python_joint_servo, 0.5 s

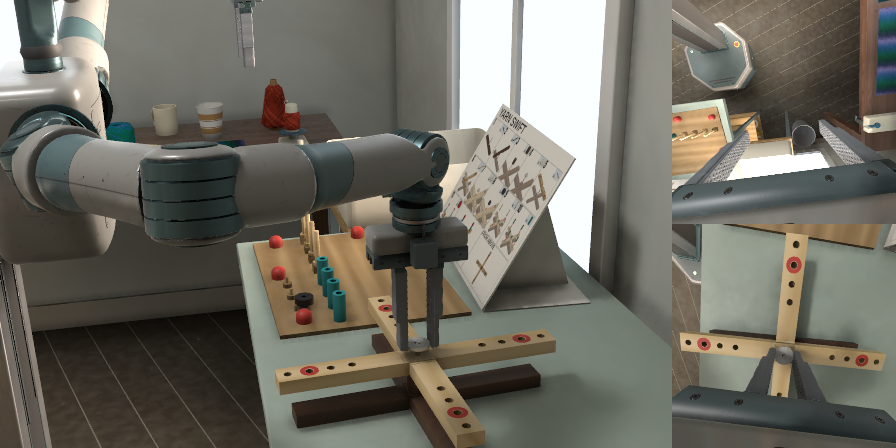R joints 110 66 -113 105 -84 83 -53, 556 -441 101, 0 0 -100, 100 1 0, 32. L joints 2 118 13 103 121 -97 18, 424 541 345, 0 0 -100, 0 100 0, 128. Torso joints 624. Base. Camera 267 -1494 673, 16 93 -34, 98 -18 -4
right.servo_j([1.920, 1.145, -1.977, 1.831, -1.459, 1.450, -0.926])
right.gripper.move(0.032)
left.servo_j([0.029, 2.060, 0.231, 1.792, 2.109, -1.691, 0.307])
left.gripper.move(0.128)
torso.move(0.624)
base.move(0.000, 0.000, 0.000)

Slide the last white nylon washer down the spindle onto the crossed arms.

right.servo_j([1.914, 1.141, -2.008, 1.833, -1.470, 1.414, -0.924])
right.gripper.move(0.022)
left.servo_j([0.029, 2.059, 0.230, 1.793, 2.108, -1.690, 0.308])
